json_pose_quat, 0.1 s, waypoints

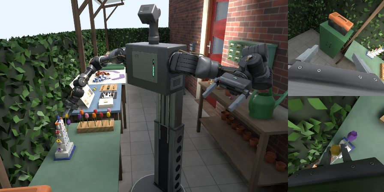R 448 -562 242, 55 -10 -83, -82 -21 -53, 29. L 251 524 618, 81 -23 -54, -21 -97 10, 110. Base. Camera 900 812 890, -64 -68 -35, -72 69 -2
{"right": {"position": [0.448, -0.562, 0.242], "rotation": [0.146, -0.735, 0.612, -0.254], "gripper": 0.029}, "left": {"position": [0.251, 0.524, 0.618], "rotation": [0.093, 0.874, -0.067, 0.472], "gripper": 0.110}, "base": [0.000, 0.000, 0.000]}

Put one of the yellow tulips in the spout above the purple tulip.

{"right": {"position": [0.449, -0.561, 0.241], "rotation": [0.147, -0.738, 0.608, -0.253], "gripper": 0.050}, "base": [0.000, 0.000, -0.001]}
